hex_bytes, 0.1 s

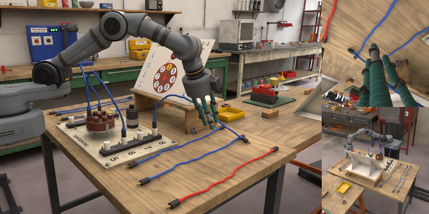R 179 335 914, 33 92 22, -83 39 -39, 33. Base. Camera 446, 0 29 96, 100 1 0

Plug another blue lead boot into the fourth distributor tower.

7F07A483F86E84F98ABE3800800800
